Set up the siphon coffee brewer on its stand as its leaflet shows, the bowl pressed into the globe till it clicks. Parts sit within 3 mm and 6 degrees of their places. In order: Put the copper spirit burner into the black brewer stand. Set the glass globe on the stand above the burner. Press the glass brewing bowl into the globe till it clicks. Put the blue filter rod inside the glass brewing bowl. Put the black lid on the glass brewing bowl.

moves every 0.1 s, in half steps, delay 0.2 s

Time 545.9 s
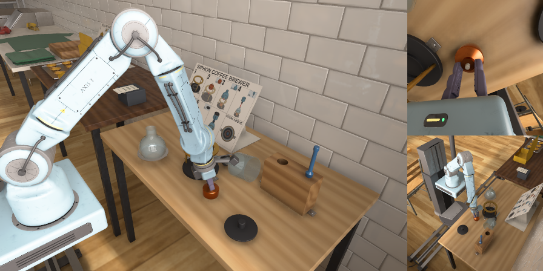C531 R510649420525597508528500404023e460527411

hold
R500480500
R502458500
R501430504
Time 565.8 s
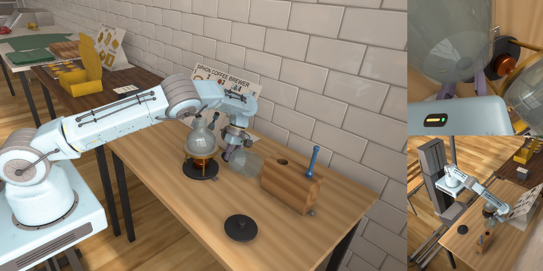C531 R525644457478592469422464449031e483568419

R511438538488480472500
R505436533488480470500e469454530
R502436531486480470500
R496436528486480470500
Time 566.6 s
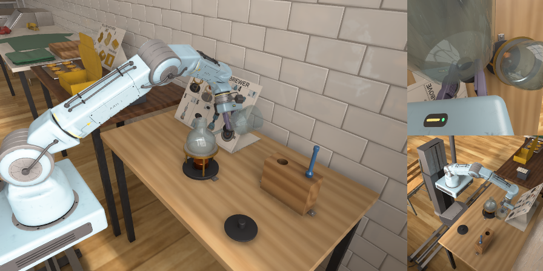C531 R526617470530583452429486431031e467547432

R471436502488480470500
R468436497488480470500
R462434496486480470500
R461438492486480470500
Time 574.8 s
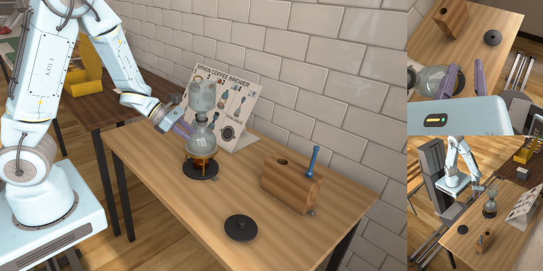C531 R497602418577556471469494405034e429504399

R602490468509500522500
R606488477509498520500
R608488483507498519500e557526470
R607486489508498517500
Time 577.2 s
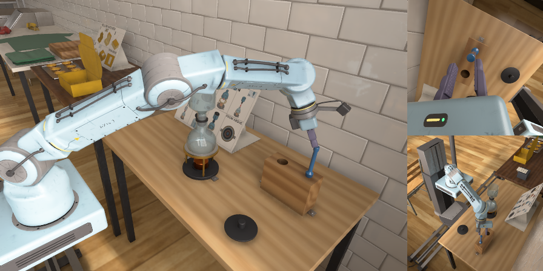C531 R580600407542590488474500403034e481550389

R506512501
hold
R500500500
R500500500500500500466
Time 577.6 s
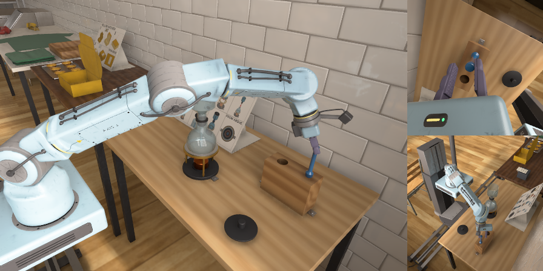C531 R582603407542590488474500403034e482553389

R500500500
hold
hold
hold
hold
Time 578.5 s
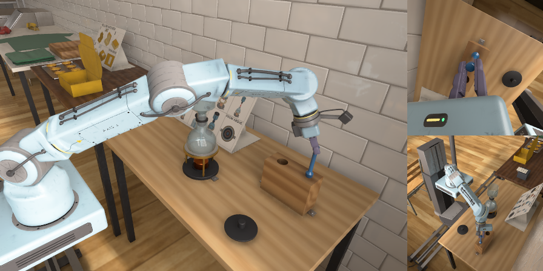C531 R582603407542590488474500403015e482553389

R500450500
R500454502
R493464505
R485470508
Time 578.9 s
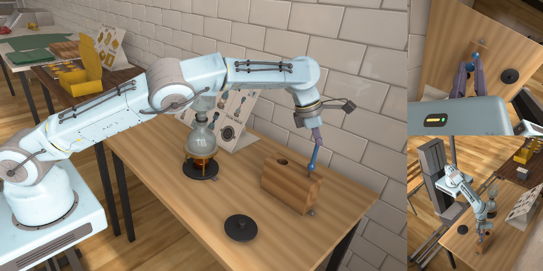C531 R582594407542590489474500403015e482551391

R467466515e476456486
R452456525502498500500
R437440533
R430434538502496498500
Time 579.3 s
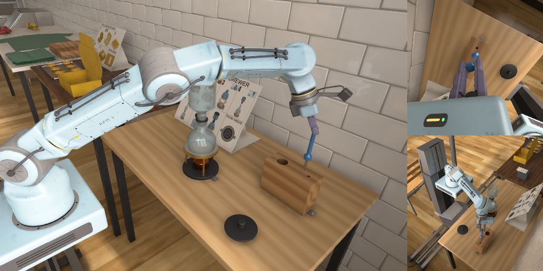C531 R575586411542590489475500403015e476542389

R428430538
R428428538500496500500
R429428542
R430428538500496500500
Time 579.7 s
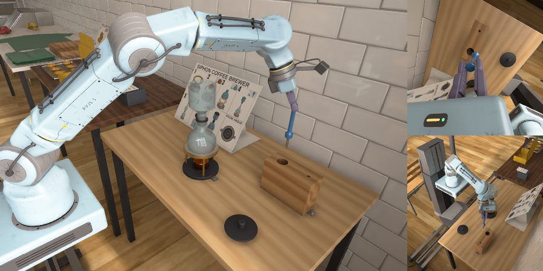C531 R559571419544589491478501402015e463526389

R432428537502496500500
R432428539502496500500
R431428541500494500500
R431430541500494502500
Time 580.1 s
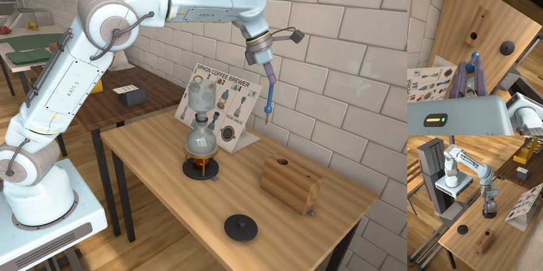C531 R544555428544589493481502402015e451515391

R429430540500496502500
R429434542500494500500
R425440546500492500500
R420448549498492502500
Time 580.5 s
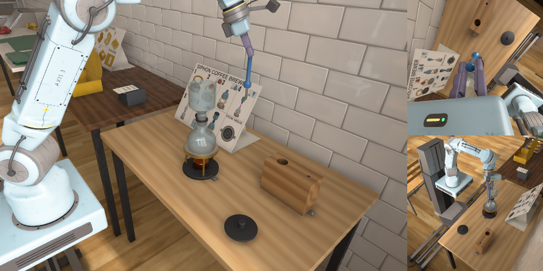C531 R528540437544589495485502401015e439509394

R416464552498492502500e452480507
R416486552498490502500
R425518546500490502500
R435548541500492502500
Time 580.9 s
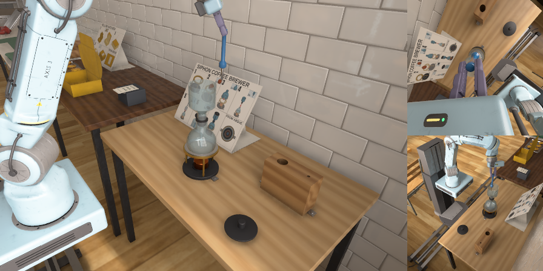C531 R510532448544590497492500400015e428504396

R458572526
R478586513500498500500
R491588505
R496578501
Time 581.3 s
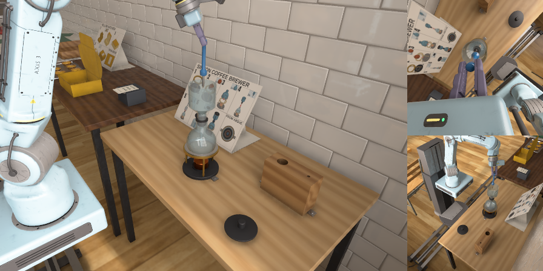C531 R500547454544590498496499400015e422501396

R500562500
R500546500
R500524500
hold
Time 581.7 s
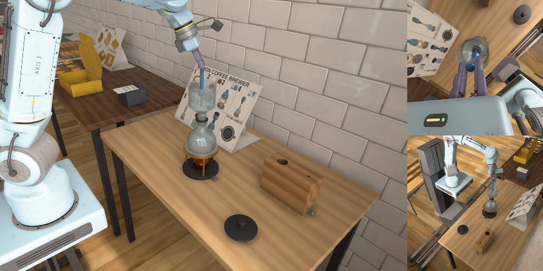C531 R500561454544590498496499400015e423502396

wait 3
R500500500
R502504502
R501508504
R503510505
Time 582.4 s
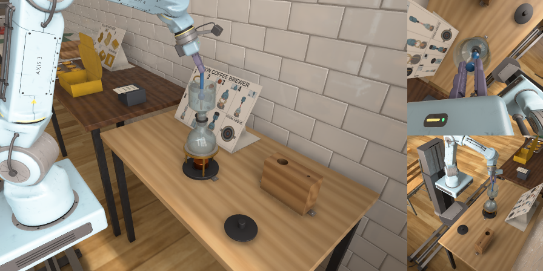C531 R500562454544590498496500400015e424502396

R501510504
R501510504
R502510502
R500510500
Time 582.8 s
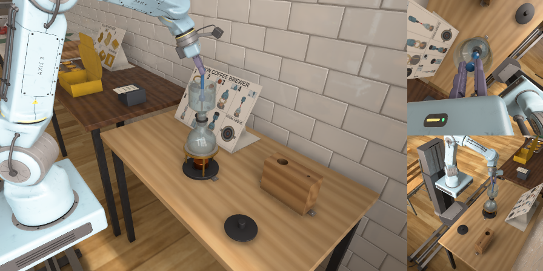C531 R500564455544590498496499400015e425503397

R500510500
R500510500
R500512500
R500512500
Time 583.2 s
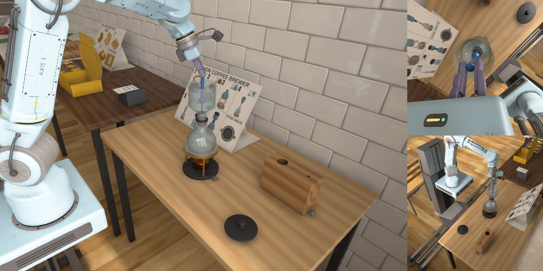C531 R500566456544590498496499400015e426503397

R500510500
R500512500
R500512500
R500512500
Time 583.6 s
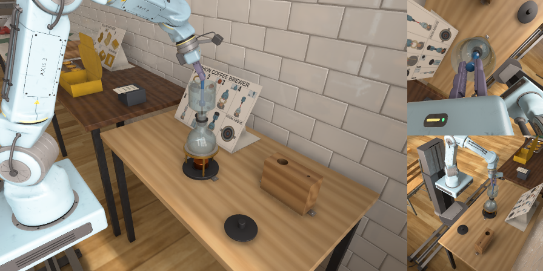C531 R501569455544590498496500400015e427503397

R500510500
R500510500
R500510500
R500512500
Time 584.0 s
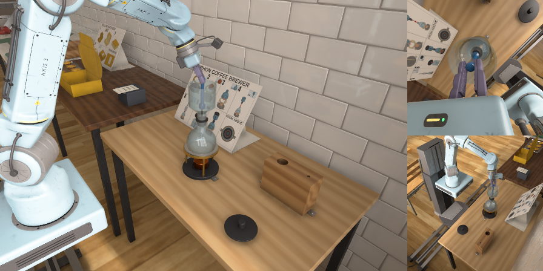C531 R501571455544590498496499400015e427503397

R498512500
R498512500
R500510500
R500510500
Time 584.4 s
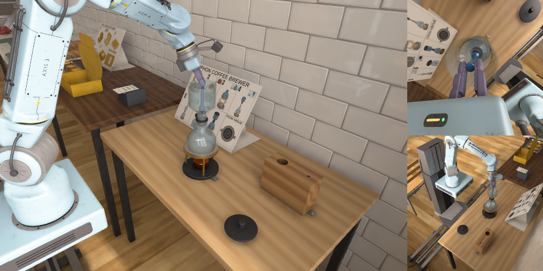C531 R500574455544590498496499400015e428504397

R500510500
R500510500
R500512500
R500512500
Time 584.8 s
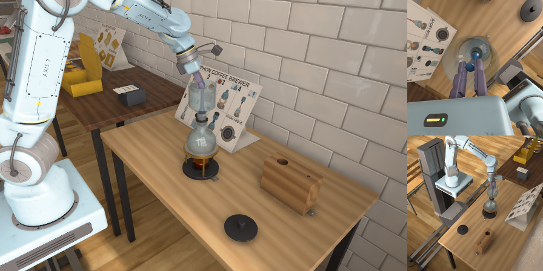C531 R501576455544590498496499400015e429504398

R500512500e509504495
R500510500
R500510500
R500512500
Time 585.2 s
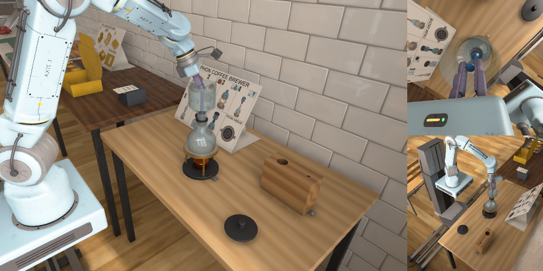C531 R501579455544590498496499400015e430505397

R500510500
hold
hold
R500502500500500502510
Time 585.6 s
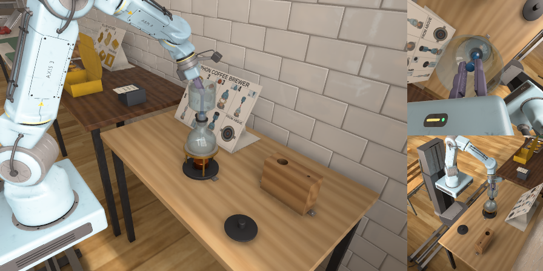C531 R501581456544590498496500400015e431505397

R500502500500500502508
hold
hold
R500500498
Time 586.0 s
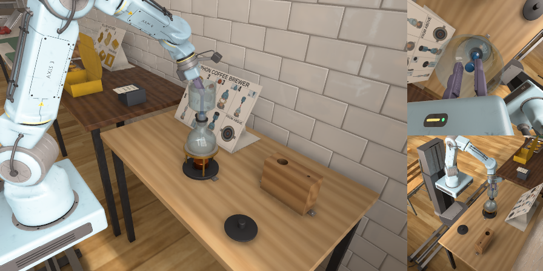C531 R501581456543590498496499400023e431505397

R501500496
R499496494
R499480496
R500460498
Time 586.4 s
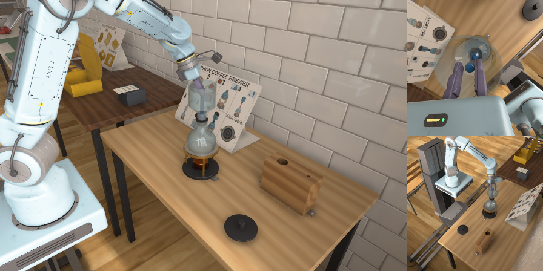C531 R501581455543590498496499400023e431505397

R505440497500500498500
R510428489
R519436468499504496500
R530454446497506493518
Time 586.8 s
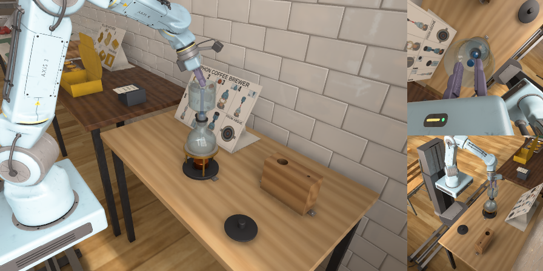C531 R501569453544590498496500400023e426503396

R539482425495506491500
R543510411495506491500
R541536411497506493500
R535554414497504493500
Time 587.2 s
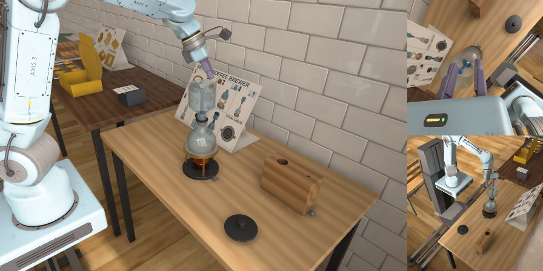C531 R509564438549587493492497400041e422501392

R528566421499502494500
R523574425
R518580430500500498500
R515582436e531512478
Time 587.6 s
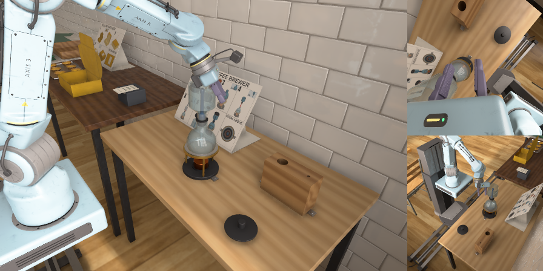C531 R516578421552585491490496401041e425502388

R511586439500498498500e538516477
R511588441
R508590445502498500500
R510590447502496500500
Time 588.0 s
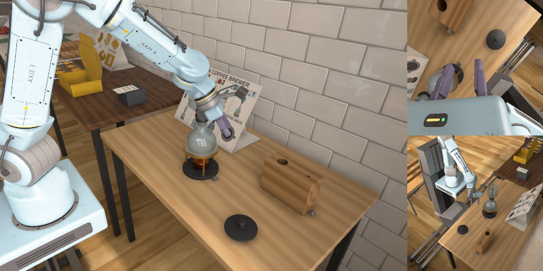C531 R519597407553584492490496401041e433505383

R507584451502496500500
R506578456502496500500
R506572460
R505564466502498502500
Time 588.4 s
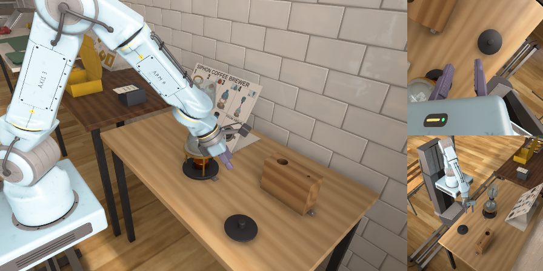C531 R521616396553585495493498400041e443511383

R505558468502496502500
R505560466502496502500
R507568463502496502500
R509568465502496500500
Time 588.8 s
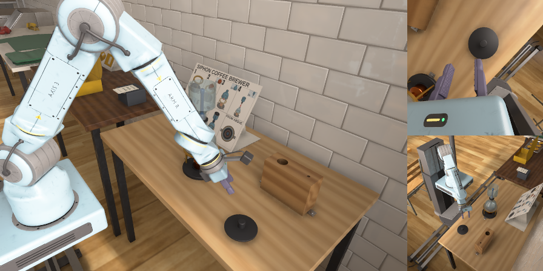C531 R522629388552585497496499400041e453518375

R508556473502496500500
R504534484
R503514494
hold
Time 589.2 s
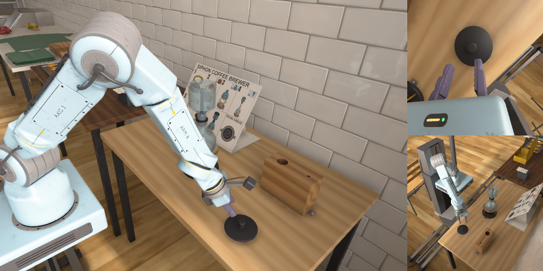C531 R524642382551586499498500400041e461528363

hold
R508510497
R517524494
R525536496
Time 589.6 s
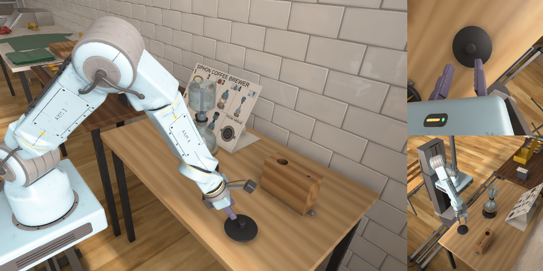C531 R525643382551586499498500400041e462529363

R527540498
R524538501
R516528502
R508514503
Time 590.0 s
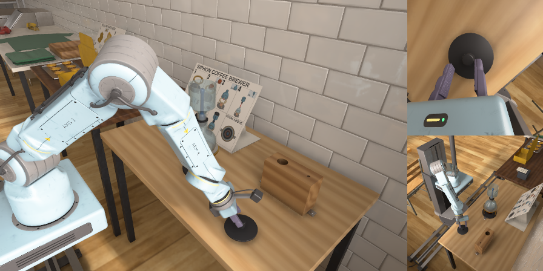C531 R530651381551586499498500400041e468537361

hold
R500500500
R500500500500500500460
hold
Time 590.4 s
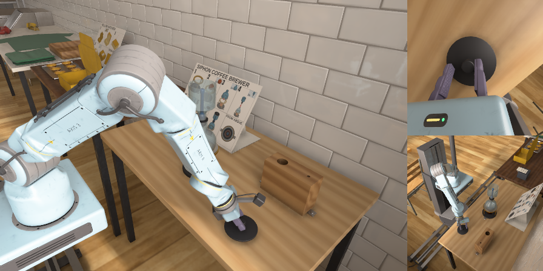C531 R531652382551586499498500400041e469539361

hold
hold
hold
hold
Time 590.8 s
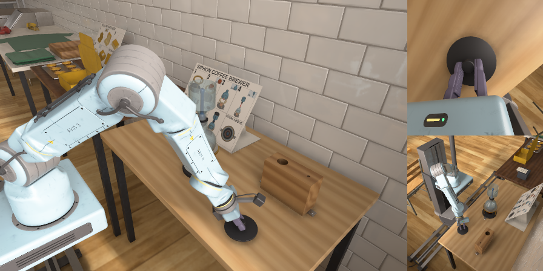C531 R531653382551586499498500400021e470539361

hold
hold
R498480500
R498458502
R493434507498496500500
